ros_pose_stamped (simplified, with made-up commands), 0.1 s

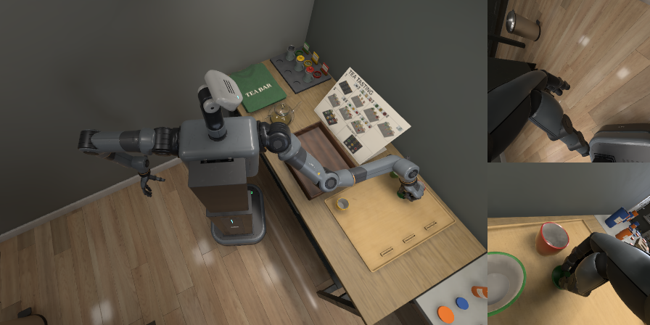R -100 -866 885, -2 1 -100, -61 -80 0, 10, tips 17 31 124, 25 58 125, 6 57 125, -13 40 66. L 97 473 683, -15 -50 -85, 44 -80 40, 96, tips 17 13 122, 29 -106 123, 6 -107 125, -18 -107 121. Base. Camera -385 -95 2000, 42 1 -91, -5 -100 -4
right_pose: {position: {x: -0.1004, y: -0.8657, z: 0.8849}, orientation: {x: -0.947, y: 0.320, z: 0.009, w: 0.001}}
right_gripper: {position: 0.0103}
right_thumb: {thumb_x: 0.0167, thumb_y: 0.0307, thumb_z: 0.1238}
right_index: {index_x: 0.0245, index_y: 0.0585, index_z: 0.1255}
right_middle: {middle_x: 0.0056, middle_y: 0.0566, middle_z: 0.1252}
right_ring: {ring_x: -0.0131, ring_y: 0.0399, ring_z: 0.0665}
left_pose: {position: {x: 0.0971, y: 0.4726, z: 0.6826}, orientation: {x: 0.940, y: 0.203, z: -0.132, w: 0.239}}
left_gripper: {position: 0.0960}
left_thumb: {thumb_x: 0.0169, thumb_y: 0.0126, thumb_z: 0.1220}
left_index: {index_x: 0.0291, index_y: -0.1060, index_z: 0.1235}
left_middle: {middle_x: 0.0056, middle_y: -0.1069, middle_z: 0.1246}
left_ring: {ring_x: -0.0180, ring_y: -0.1070, ring_z: 0.1210}
base: {forward: 0.0000, left: 0.0000, turn_left: 0.000}

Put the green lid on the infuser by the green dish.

right_pose: {position: {x: -0.1005, y: -0.8658, z: 0.8846}, orientation: {x: -0.947, y: 0.320, z: 0.009, w: 0.002}}
right_gripper: {position: 0.0000}
right_thumb: {thumb_x: 0.0172, thumb_y: 0.0372, thumb_z: 0.1223}
right_index: {index_x: 0.0245, index_y: 0.0544, index_z: 0.1239}
right_middle: {middle_x: 0.0056, middle_y: 0.0551, middle_z: 0.1244}
right_ring: {ring_x: -0.0133, ring_y: 0.0400, ring_z: 0.0658}
